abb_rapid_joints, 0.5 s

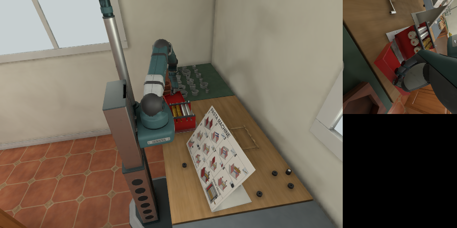R joints -69 54 77 80 145, 232 472 99, -31 14 -94, 12 -98 -18, 0, tips 15 41 123, 25 52 125, 9 54 125. Torso joints 730. Base. Camera 46 -744 865, 11 78 -62, 98 -19 -8
MoveAbsJ [-69.2,54.1,76.5,80.2,145.3], vmax, fine, tool0;
g_MoveTo 0.0;
Set_thumb [14.9,41.4,123.4];
Set_index [24.6,52.1,124.9];
Set_middle [9.4,53.9,124.9];
Set_torso [729.6];
Set_base [0.0,0.0,0.0];

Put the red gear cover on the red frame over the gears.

MoveAbsJ [-68.6,49.7,76.4,85.1,145.2], vmax, fine, tool0;
Set_thumb [19.2,70.0,108.8];
Set_index [20.4,39.3,118.7];
Set_middle [4.4,37.9,114.9];
